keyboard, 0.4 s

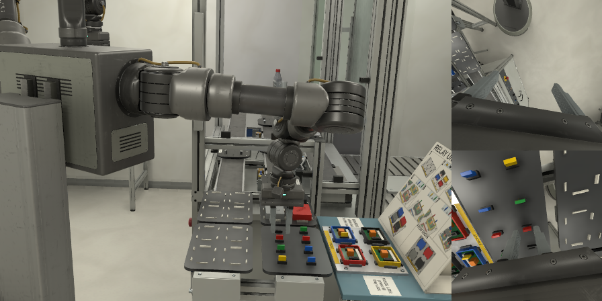R 159 540 1191, 0 100 0, -100 0 4, 29. L -433 161 1590, 0 100 0, -84 0 54, 110. Base. Camera 598, 1 26 97, 100 -2 0

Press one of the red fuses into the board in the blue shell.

R> a1 f7
